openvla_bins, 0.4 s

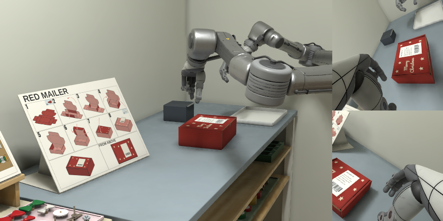R 286 -133 2002, -4 100 -5, -98 -3 19, 43, tips 14 21 134, 26 80 135, 7 80 135, -11 43 72. L 98 -38 1619, -1 98 21, 23 21 -95, 34, tips 14 -16 125, 16 -86 127, 7 -47 81, -11 -44 71. Camera 1259, 0 -98 -21

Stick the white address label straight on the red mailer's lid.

128 128 128 128 128 128 105 128 128 128 128 128 128 128 128 128 128 128 128 128 128 127 128 128 128 85 128 128 128 128 128 128 128 128 128 128 128 128
